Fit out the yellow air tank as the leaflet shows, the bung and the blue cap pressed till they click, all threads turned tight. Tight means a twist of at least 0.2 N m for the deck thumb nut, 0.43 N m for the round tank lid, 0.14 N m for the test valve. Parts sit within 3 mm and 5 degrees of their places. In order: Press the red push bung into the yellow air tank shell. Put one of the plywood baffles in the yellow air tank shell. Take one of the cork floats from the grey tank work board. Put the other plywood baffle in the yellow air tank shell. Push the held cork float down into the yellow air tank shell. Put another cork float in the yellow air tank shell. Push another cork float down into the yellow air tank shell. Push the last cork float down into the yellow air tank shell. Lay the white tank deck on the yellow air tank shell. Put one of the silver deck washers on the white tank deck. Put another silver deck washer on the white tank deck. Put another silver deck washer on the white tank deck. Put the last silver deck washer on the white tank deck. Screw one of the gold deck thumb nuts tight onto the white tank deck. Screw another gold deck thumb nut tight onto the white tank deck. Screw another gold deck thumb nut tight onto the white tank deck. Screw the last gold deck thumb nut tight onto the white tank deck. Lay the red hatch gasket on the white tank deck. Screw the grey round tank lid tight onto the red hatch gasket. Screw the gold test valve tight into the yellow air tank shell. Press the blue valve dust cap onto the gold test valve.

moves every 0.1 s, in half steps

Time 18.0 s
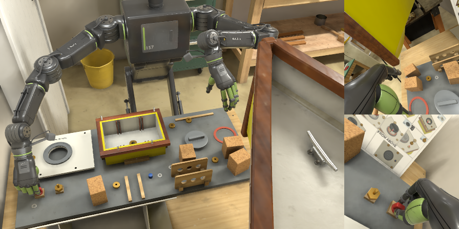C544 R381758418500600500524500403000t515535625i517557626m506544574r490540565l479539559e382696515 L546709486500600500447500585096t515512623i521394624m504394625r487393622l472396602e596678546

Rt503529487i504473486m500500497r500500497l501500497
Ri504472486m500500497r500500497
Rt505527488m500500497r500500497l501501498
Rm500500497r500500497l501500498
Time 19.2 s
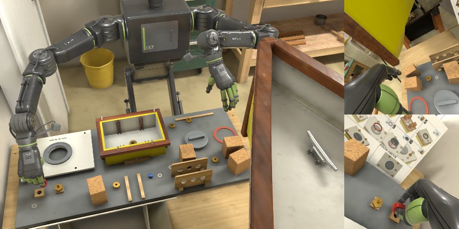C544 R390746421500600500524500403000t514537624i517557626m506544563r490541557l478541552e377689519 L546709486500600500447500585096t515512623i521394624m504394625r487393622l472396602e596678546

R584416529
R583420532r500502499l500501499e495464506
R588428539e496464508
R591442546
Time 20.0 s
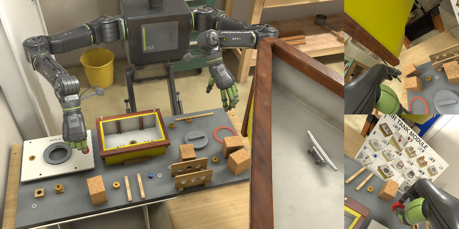C544 R428724441500600499524499403000t517537624i516557626m506545562r490543556l478542550e373680524 L546709486500600500447500585096t515512623i521394624m504394625r487393622l472396602e596678546

R585524580
R579534582e504502495
R573544583e506504491
R568546584e512506486
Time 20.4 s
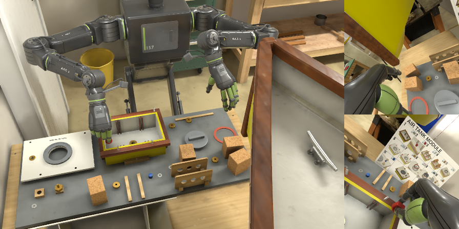C544 R445732458500600499524499403000t516537624i516557626m506545562r490543556l478542550e374680523 L546709486500600500447500585096t515512623i521394624m504394625r487393622l472396602e596678546

R563550580
R557546575
R546532558
R534526545
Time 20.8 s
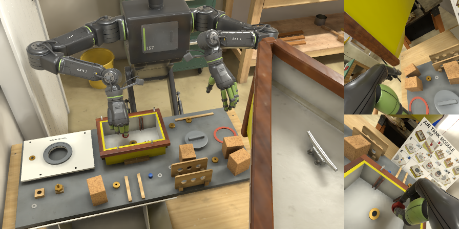C544 R457741474500600499524499403000t516537624i516557626m506545562r490543556l478542550e377683519 L546709486500600500447500585096t515512623i521394624m504394625r487393622l472396602e596679546

R524518532
R516512523
R509504513
hold
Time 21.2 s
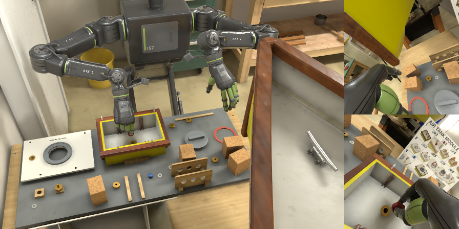C544 R461744478500600500524500403000t516537624i516557626m506545562r490543556l478542550e380684517 L546709486500600500447500585096t515512623i521394624m504394625r487393622l472396602e596679546

hold
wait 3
R498500501
hold
hold
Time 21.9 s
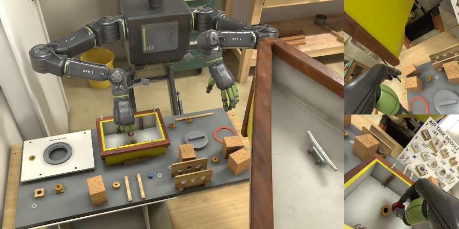C544 R460745478500600500524500403000t516537624i516557626m506545562r490543556l478542550e380684517 L546709486500600500447500585096t515512623i521394624m504394625r487393622l472396602e596679546

Rt503527488
hold
R501500502
R503512500
R506524501
R506530501
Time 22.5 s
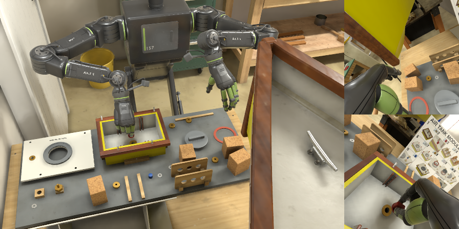C544 R461748478500600500524500403000t516537624i516557626m506545562r490543556l478542550e380686516 L546709486500600500447500585096t515512623i521394624m504394625r487393622l472396602e596679546

R506532501
R503528500
R501522502
R501514502
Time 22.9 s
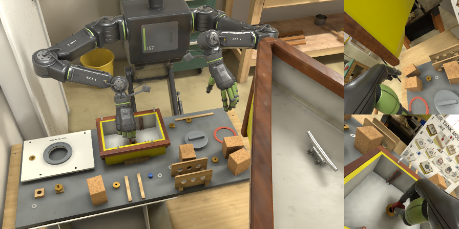C544 R461754478500600500524500403000t516537624i516557626m506545562r490543556l478542550e381689515 L546709486500600500447500585096t515512623i521394624m504394625r487393622l472396602e596679546

R501510502
R501508502e505498497
R501508502
R501508502
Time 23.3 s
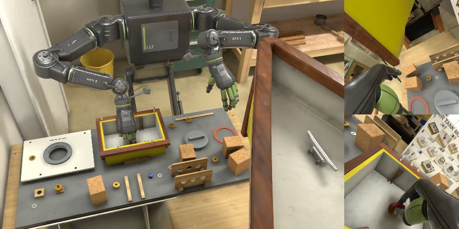C544 R462756478500600500524500403000t516537624i516557626m506545562r490543556l478542550e382689515 L546709486500600500447500585096t515512623i521394624m504394625r487393622l472396602e596678546

R500512503
R500512503
R498514501
R498518501
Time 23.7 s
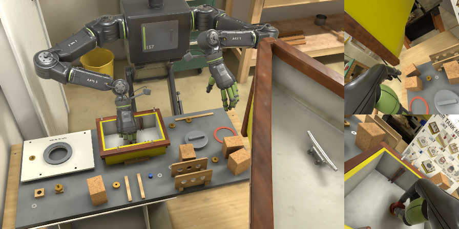C544 R462758478500600499524499403000t516536624i516557626m506545562r490543556l478542550e382690514 L546709487500600500447500585096t515512623i521394624m504394625r487393622l472396602e596678546

R498520501
R498524501
R498522501t503528487
hold
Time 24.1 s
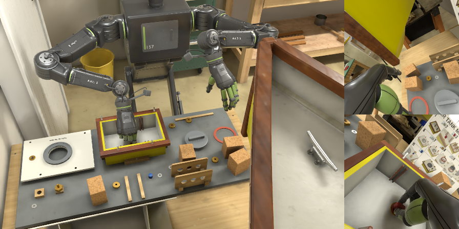C544 R462759478500600499524499403000t516535624i516556625m506545562r490543556l478542550e382691514 L546709487500600500447500585096t515512623i521394624m504394625r487393622l472396602e596678546

hold
hold
R498514501
R498508501
R498504501
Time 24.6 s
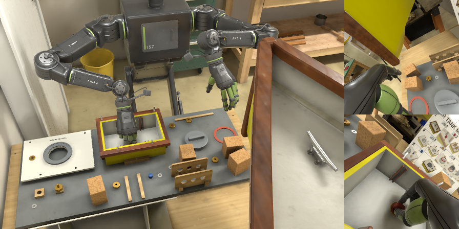C544 R462759478500600499524499403000t516535624i516556625m506545562r490543556l478542550e382691514 L546709486500600500447500585096t515512623i521394624m504394625r487393622l472396602e596678546

R498498501
R498492501
R498488501
hold
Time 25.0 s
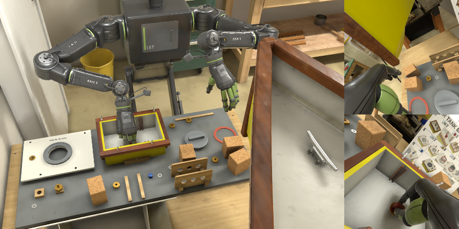C544 R462758478500600500524500403000t516535624i516556625m506545562r490543556l478542550e382691515 L546709486500600500447500585096t515512623i521394624m504394625r487393622l472396602e596678546

hold
hold
R501496502
R501500502
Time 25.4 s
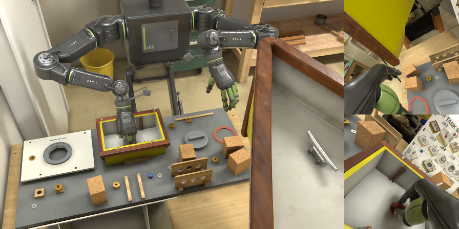C544 R462759478500600500524500403000t516535624i516556625m506545562r490543556l478542550e382691515 L546709486500600500447500585096t515512623i521394624m504394625r487393622l472396602e596678546

R501504502
R501508502
hold
R500506503
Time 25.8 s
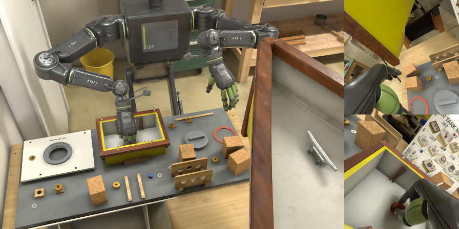C544 R462759478500600499524499403000t516535624i516556625m506545562r490543556l478542550e382691515 L546709486500600500447500585096t515512623i521394624m504394625r487393622l472396602e596678546

R500502503
R500498503t502522492i504479491
R500498503t500508498i501493498
Rt500499500i500501500
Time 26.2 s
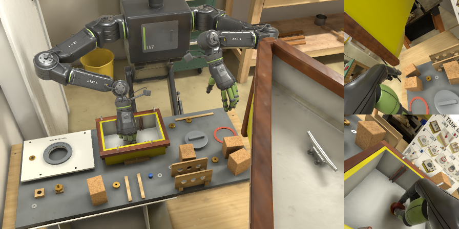C544 R462759478500600500524500403001t515535625i516557626m506545562r490543556l478542550e382691515 L546709486500600500447500585096t515512623i521394624m504394625r487393622l472396602e596678546

Rt500497500i500503500
Rt500495500i500504500
Rt500491499i499510499m500499505r500498504l500499504
Rt500494500m500499504l500499503
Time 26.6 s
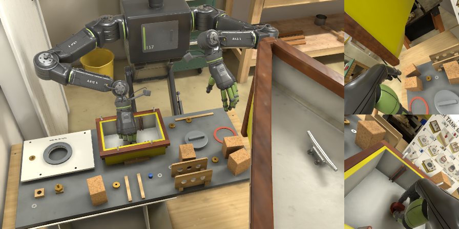C544 R462759478500600500524500403012t515527624i516564625m507544565r490542558l478541553e382691515 L546709486500600500447500585096t515512623i521394624m504394625r487393622l472396602e596678546

Ri499505500m500499507r500498507l501498505
R501496502m500500504r500499504l501499502
R501484502r500500504l500500502
R501472502m500500502r500500502l500500502
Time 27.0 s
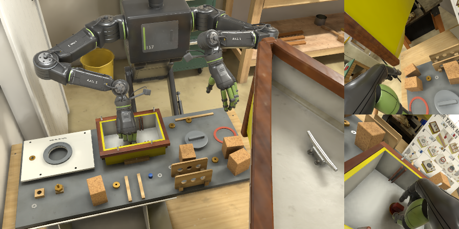C544 R462757478500600500524500403015t515526624i515568625m507544570r490541563l478540556e382690515 L546709486500600500447500585096t515512623i521394624m504394625r487393622l472396602e596678546

R500458503m500500502r500500502e496474501
R500446503m500500502r500500502
R500442503m500500502l500500502
R501444502m500500502
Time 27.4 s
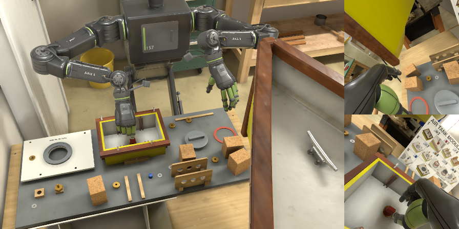C544 R462746478500600500524500403015t515526624i515568625m507543572r490541566l478539558e381685516 L546709486500600500447500585096t515512623i521394624m504394625r487393622l472396602e596678546

R501454502m499500502l501500501
R501464502r500499500l501500501
R500480503
hold
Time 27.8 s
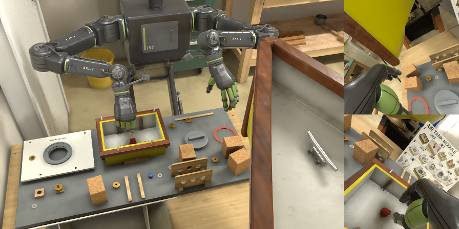C544 R462740478500600500524500403015t515526624i515568625m506543574r490540566l479539560e380682516 L546709486500600500447500585096t515512623i521394624m504394625r487393622l472396602e596678546

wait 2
Rt500499500i500502500m500500501
R501498502t500491502i500511502m500501512
Rt500478502i503524502m499513534
Rt500469499i506530499m498544547
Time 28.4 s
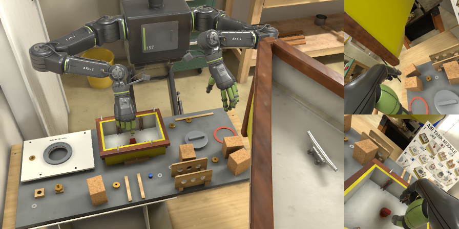C544 R462740478500600500524500403032t515516626i516581628m505544590r490540566l479539560e380682516 L546709486500600500447500585096t515512623i521394624m504394625r487393622l472396602e596678546

Rt500472497i506524497m499557536
Ri506514497m502540515
Rm502524501
hold
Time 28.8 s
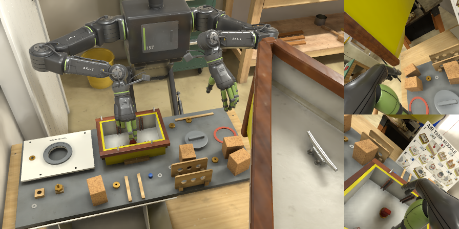C544 R462740478500600500524500403096t515489623i523605624m506600626r490540566l479539560e380682516 L546709486500600500447500585096t515512623i521394624m504394625r487393622l472396602e596678546

hold
hold
R516490481t500510502i500495501m500494500
R535484459t500517502i500488501m500488500
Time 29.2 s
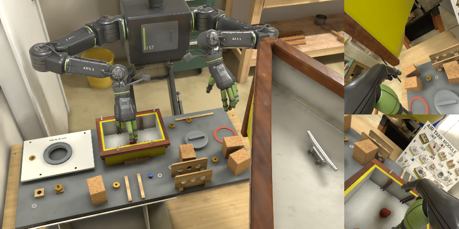C544 R463739476500600500524500403096t515490623i524604625m506605625r490540566l479539560e382682515 L546709486500600500447500585096t515512623i521394624m504394625r487393622l472396602e596678546

R556476437t500515501i500487501m500488500e558480457
R567470424t500511500i500489500m500488500
R572468418t500510500i500489500m500488500
R575470416t500513500i500490500m500488500
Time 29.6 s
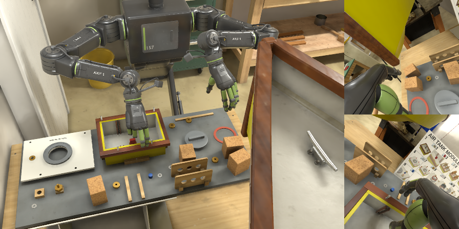C544 R476734460500600500524500403064t515508625i524587626m506588625r490540566l479539560e396679506 L546709486500600500447500585096t515512623i521394624m504394625r487393622l472396602e596678546

R578474416t500512500i500490500m500488500
R583482420t500510500i500489500m500488500e601494466
R588494424t500508500i500488500m500488500e611498471
R593504430t500503499i500497499m500498499
